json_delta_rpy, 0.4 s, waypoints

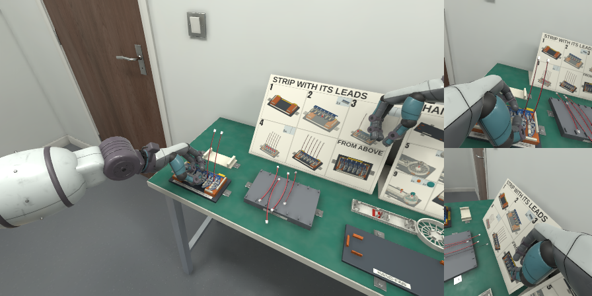R 764 -381 197, -24 20 -95, 94 31 -17, 14, tips 21 40 153, 30 75 154, 6 75 154. L 716 117 51, -4 -71 -71, -100 6 0, 4, tips 25 -41 133, 27 -76 136, 8 -54 92. Base. Camera 242 8 531, 79 8 -61, 10 -100 0

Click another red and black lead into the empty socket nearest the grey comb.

{"right": {"position": {"x": 0.1, "y": 0.3, "z": -0.2}, "thumb": {"thumb_x": 0.2, "thumb_y": 0.1, "thumb_z": 0.0}, "index": {"index_x": 0.0, "index_y": 0.9, "index_z": 0.4}, "middle": {"middle_x": 0.0, "middle_y": 0.3, "middle_z": 0.3}}, "left": {"position": {"x": -30.8, "y": 7.0, "z": 20.0}, "rotation": {"roll": 4.6, "pitch": 0.1, "yaw": 5.1}, "thumb": {"thumb_x": 0.1, "thumb_y": -0.1, "thumb_z": 0.0}, "index": {"index_x": 0.0, "index_y": 0.0, "index_z": 0.1}, "middle": {"middle_x": -0.1, "middle_y": -0.2, "middle_z": 0.6}}, "base": {"forward": 0.1, "left": -0.2, "turn_left": 0.0}}
